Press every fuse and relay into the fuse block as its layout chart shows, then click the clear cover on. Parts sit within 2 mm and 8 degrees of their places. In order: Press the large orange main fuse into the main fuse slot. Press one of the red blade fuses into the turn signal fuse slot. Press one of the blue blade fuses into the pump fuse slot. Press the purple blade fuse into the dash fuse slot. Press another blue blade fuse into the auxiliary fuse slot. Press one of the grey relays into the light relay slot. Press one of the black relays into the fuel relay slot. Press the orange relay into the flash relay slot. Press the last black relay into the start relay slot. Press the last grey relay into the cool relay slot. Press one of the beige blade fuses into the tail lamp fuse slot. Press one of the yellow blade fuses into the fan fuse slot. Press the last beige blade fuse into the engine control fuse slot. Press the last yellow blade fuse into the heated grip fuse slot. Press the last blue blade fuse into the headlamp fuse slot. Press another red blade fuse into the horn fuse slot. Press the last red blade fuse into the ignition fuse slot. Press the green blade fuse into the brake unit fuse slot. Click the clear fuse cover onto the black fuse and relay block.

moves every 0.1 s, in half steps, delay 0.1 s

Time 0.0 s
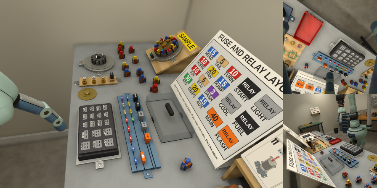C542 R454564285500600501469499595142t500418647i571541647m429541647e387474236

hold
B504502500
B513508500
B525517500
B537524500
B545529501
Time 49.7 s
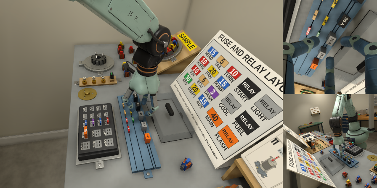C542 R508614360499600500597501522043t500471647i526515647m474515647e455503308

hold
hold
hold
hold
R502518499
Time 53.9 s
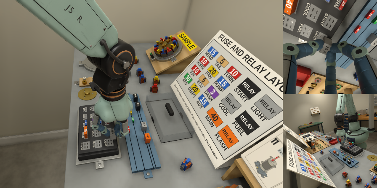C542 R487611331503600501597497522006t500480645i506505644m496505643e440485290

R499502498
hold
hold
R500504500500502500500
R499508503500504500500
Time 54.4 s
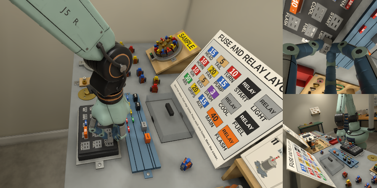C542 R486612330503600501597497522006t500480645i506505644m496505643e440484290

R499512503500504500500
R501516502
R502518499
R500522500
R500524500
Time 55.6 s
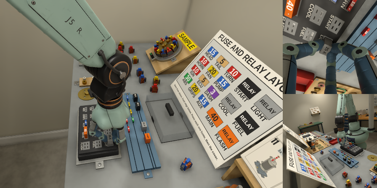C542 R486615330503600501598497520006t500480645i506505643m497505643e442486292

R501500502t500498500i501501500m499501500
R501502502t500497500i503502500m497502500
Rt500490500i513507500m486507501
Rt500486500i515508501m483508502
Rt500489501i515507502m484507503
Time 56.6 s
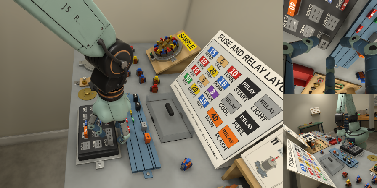C542 R487609332503600501598497520043t500470647i525515646m475515646e440484290

R538488573
R542500580
R541508583
R540512581501498502500
R540514581
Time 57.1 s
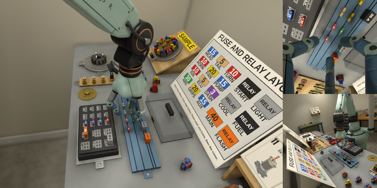C542 R497608352501600500598499521043t500470647i525515646m474515646e447492300

R540516576
R538518573500498500500
R530520559
R521520541
R512514523i501500500
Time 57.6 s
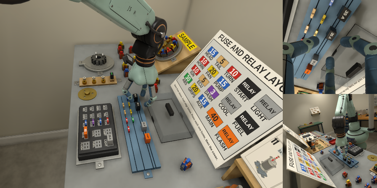C542 R506613371500600500597500523043t500470647i525515646m474515646e455506313

R505506509
R501502502
hold
hold
R500512500
R499532498
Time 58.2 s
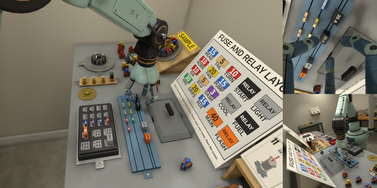C542 R507614373500600500597500523044t500470647i526515646m474515646e456509316

R501538497500502500500
R502526499
R500514500
hold
hold
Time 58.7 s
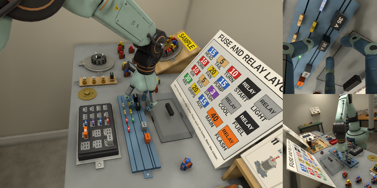C542 R507621373500600500598500522044t500470647i526515646m474515646e458512317

R500500500t500501500m501499500
Rt500505500i496498500m504497500
Rt500505500
Rt500505500m504497500
Rt500505500i496498500m504498500
Rt500505500i496498500m504498500
Rt500505500m504498500
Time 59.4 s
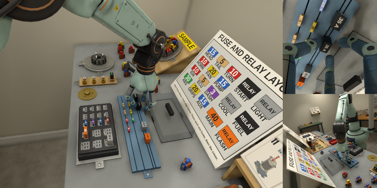C542 R507621373500600500598500522033t500476647i522513646m479512646e458512317

Rt500500499i496498500m504498500
Rt500499499i496498500m504498500
Ri496498500m504498500
Ri496498500m504497500
Ri496498500m504497500
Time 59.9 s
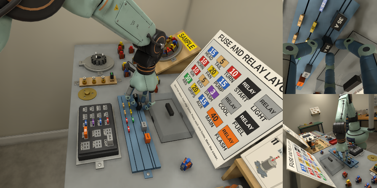C542 R507621373500600500598500522024t500477646i516510646m484509647e458512317

Rt500499500i496497500m504497500
Ri496497500m505497500
Ri496497500m500500499
Ri496498500
Ri496498500m498501500
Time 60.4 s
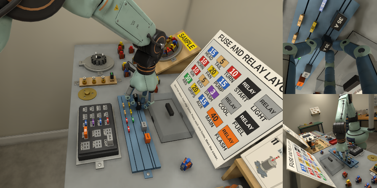C542 R507621373500600500598500522017t500476646i511506647m489506647e458512317

Ri496497500
Rt500501500i499499499m501500500
Rt500518492i480488485m521488486
Rt500532482i466480466m536480468
Rt500538473i462476454m538478457
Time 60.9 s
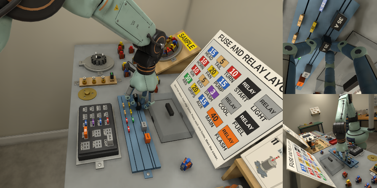C542 R507621373500600500598500522011t500477646i506505645m491506645e458512317

Rt500537474i463478455m535479459
R503490501i463478456m535479460
R503472501t500536476
R491458485
R471454457
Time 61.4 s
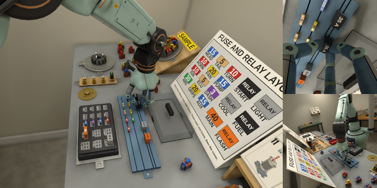C542 R508618373500600500598500522006t500479645i504504644m495504643e457511316

R455452434502500499500
R446456420
R442462414
R441466412499498498500
R441474412
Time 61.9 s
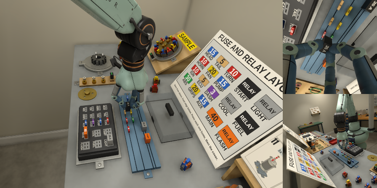C542 R496607355501600502598498522006t500479645i504504644m495504643e447493302

R437484410
R442502414
R448520424
R461536444
R479544470
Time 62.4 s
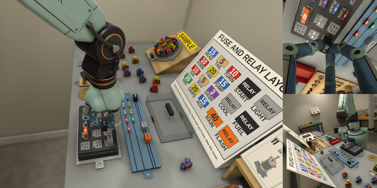C542 R480605332502600502597497523006t500479645i504504644m495504643e435481287

R493534488
R499514498499500498500
R500502500
R500500500500500500500
hold
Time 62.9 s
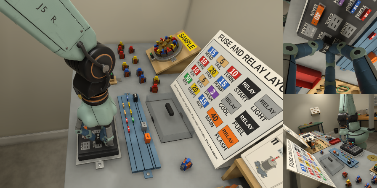C542 R478611328503600501597497523006t500479645i504504644m495504643e436482288

hold
R500502500500502500500
R501504497500504500500
R501508497500504500500
R501512497
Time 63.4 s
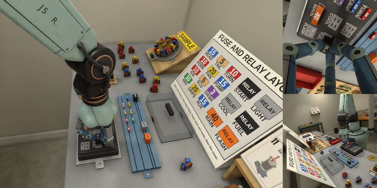C542 R478612328503600501598497521006t500479645i504504644m495504643e436482288

R500516500
R500522500
R500524500
R500528500
R500528500
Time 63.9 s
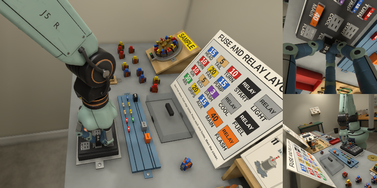C542 R478614328503600501598497521006t500480644i504504644m495505643e438483289

hold
hold
R502508499t500526485i471481472m527483475
R502500499t500508497i490494494m509494495
R502500499t500499500i501500500m499500500
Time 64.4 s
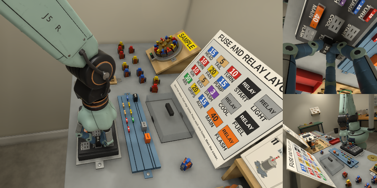C542 R478615328502600501598498521006t500480644i504505644m495505643e438483289

Rt500497500i502502500m498502500
Rt500496500i505503500m495503500
Rt500487501i517509501m485508502
Rt500486501i520510501m484507502
R500490500t500493501i522511501m486506502
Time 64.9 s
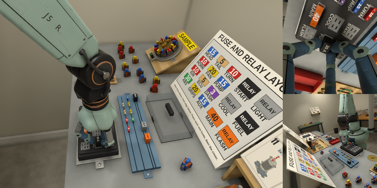C542 R478615327502600501598497520015t500475645i507506644m491507643e438483289

R500474500t500502501i515507501m492503502
R514464503t500506501i504502501m496502501
R537462510i498499501
R562474516499498503500
R579492522i497498500
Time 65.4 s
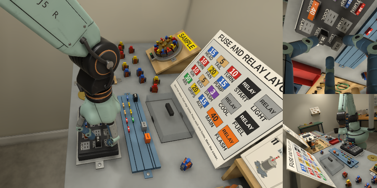C542 R481608329503600501598497520046t500469647i529517646m475515646e436482287

R590506524
R592514523498498501500
R585518523
R579522522501498502500
R565524518
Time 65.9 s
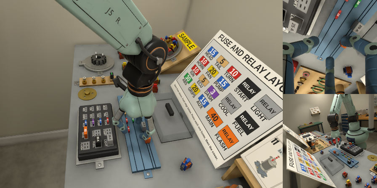C542 R504609335500600500598500522044t500470647i526515646m474515646e450491294

R548524513
R528516507
R511508503
hold
hold
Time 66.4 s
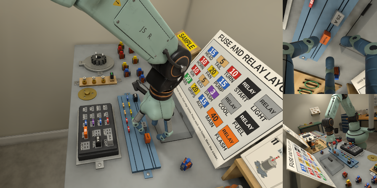C542 R515614338499600501597500523044t500470647i526515646m474515646e458499298

R500500500
R502512499
R502530499
R502538499
R500528500
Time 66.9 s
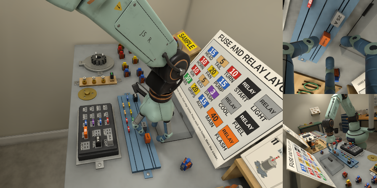C542 R515617338500600501597500523044t500470647i526515646m474515646e459500299

R500516500
hold
hold
hold
Rt500506500i496498500m504498500
hold
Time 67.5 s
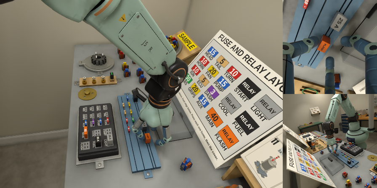C542 R516621338500600501597500523044t500470647i526515646m474515646e461502300

Rt500506500i496498500m504498500
Rt500506500i496498500m504498500
Rt500506500i496498500m504498500
Rt500503500i496498500m504497500
R500500500t500500499i496498500m504497500
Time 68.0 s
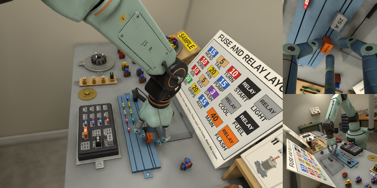C542 R515621338500600501597500523029t500479647i520512646m480512646e461502300

Ri496498500m504497500
Ri496497500m504498500
Ri496497500m504498500
Ri496497500m504498500
Ri496498500m504498500
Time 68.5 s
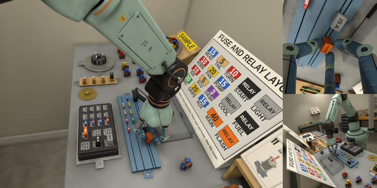C542 R515621338500600501597500523021t500477647i515508647m486508647e461502300

Ri496498500m504497500
Ri495497500m500499500
Rt500507497i492495495m508495495
Rt500523488i475485480m526485480
Rt500536477i464478461m538478461
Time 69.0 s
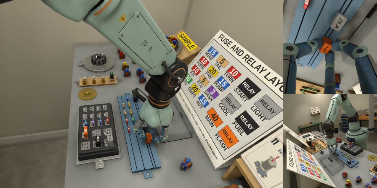C542 R515621338500600501597500523013t500478646i509506646m491506645e461502300

Rt500538473i464477457m537477457
R503490501i465478460m535478460
R503474501t500537474
R486460497
R456456490499500498500
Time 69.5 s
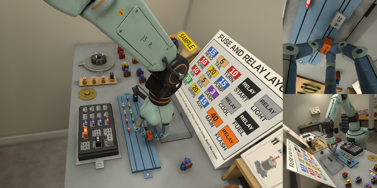C542 R515617338500600501597500523006t500480645i505505643m496505643e460501299

R433456483i465478460
R417456480
R411458477500500500500
R408462477
R405470476500500500500
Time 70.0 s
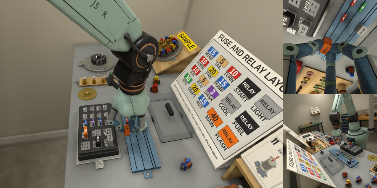C542 R495606332502600501597498523006t500480645i505505643m496505643e445487291

R403480475
R408498477500500500500
R420522481
R442540486
R472544493
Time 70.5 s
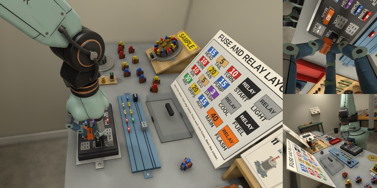C542 R472605326503600501597497523006t500480645i505505643m496505643e429479283

R489536497500500500500
hold
hold
hold
hold
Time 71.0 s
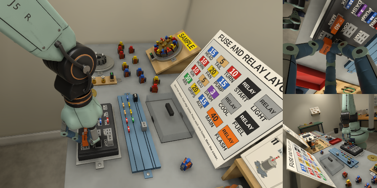C542 R469611326503600501597497523006t500480645i505505643m496505643e431480285

R501504502500504500500
R501510502500508500500
R501514502500506500500
R500516500
R500518500
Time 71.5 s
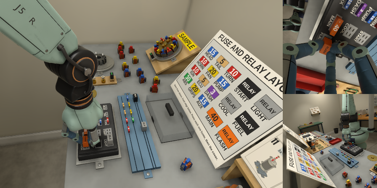C542 R469613326503600501598497519006t500480645i505505643m496505642e433480286

R500522500t500536475
R500524500
R502526499
R502522499
hold
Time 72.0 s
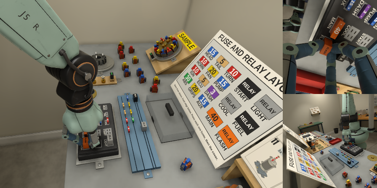C542 R469615326503600501598497519006t500481644i505505643m496506642e434481288

R503518501
hold
R503516501t500528483i471482472m527481473
R503508501t500510496i489493493m511493493
R503500501t500499500i501500500m499500500
R503500501t500497500i502502500m498501500
Rt500496500i504502500m496502500
R500500500t500489501i515508502m485508502
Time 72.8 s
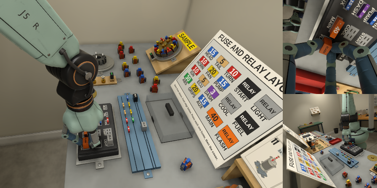C542 R469615326503600501598497519011t500477645i507506644m494506643e434481288

Rt500486501i516508502m483508503
R500500500t500491501i514507502m484507503
R500492500t500501501
R500474500t500506501i504501501
R508462514
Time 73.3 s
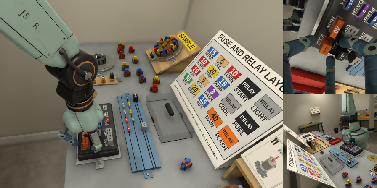C542 R469615326503600501598497519044t500465646i524515646m477514646e433481287

R524462539t500502500m498500501
R540472565499500503500
R551484583499498503500
R556496590
R557500592500498500500
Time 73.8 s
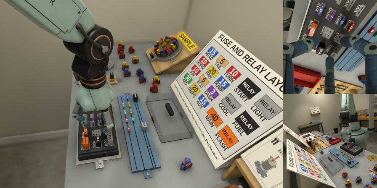C542 R477606338502600501598498519043t500470647i525515646m474515647e435483291

R557504592500498500500
R556508590
R557510592500498500500
R556512590
R554516587503498501500
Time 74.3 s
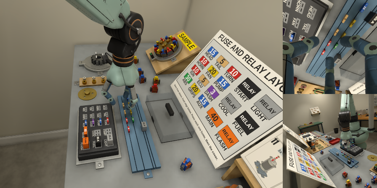C542 R492608363501600500598499521044t500470647i525515646m474515647e447496307

R550518582
R542522568
R530524549
R518518529
hold
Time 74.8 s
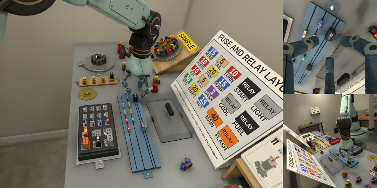C542 R504613383500600500598500522044t500470647i525515646m474515647e455513321

R501502502
hold
hold
R502520499
R502538499
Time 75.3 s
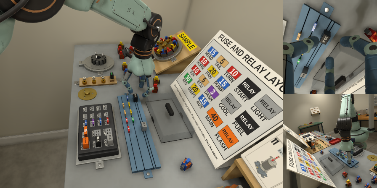C542 R505614384500600501598500522044t500470647i525515646m474515647e456514322

R500536500
R500522500
R500508500
hold
R500500500
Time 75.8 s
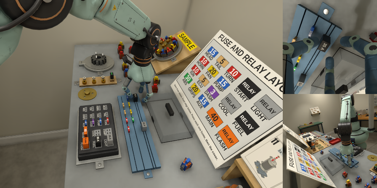C542 R505621384500600501598500522044t500470647i525515646m474515647e457517323

hold
Rt500505500i496498500m505497500
hold
Rt500505500m505497499
Rt500505500i496498500m505497499
Rt500505500i496498500m505497500
Rt500505500i496498500m504498500
